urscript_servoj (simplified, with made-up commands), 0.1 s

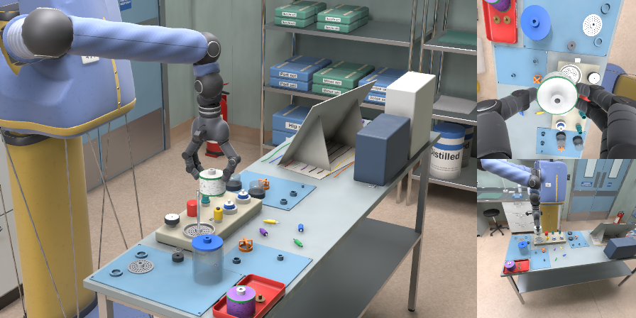R joints 111 41 -113 112 -75 10 -23, 719 -221 199, 1 1 -100, -100 -4 -1, 63, tips 0 -43 171, 15 42 173, -15 43 174. Torso joints 795. Base. Camera 1766 -1876 1052, -46 80 -38, 87 50 0
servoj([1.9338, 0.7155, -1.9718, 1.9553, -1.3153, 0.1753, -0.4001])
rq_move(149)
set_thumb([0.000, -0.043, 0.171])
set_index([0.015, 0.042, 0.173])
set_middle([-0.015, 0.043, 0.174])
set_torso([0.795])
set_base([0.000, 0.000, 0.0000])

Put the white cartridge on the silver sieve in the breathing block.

servoj([2.0174, 0.7141, -2.0420, 2.0463, -1.2753, 0.2151, -0.2908])
rq_move(174)
set_thumb([0.000, -0.032, 0.169])
set_index([0.015, 0.034, 0.172])
set_middle([-0.015, 0.034, 0.172])
set_base([0.000, 0.000, -0.0006])
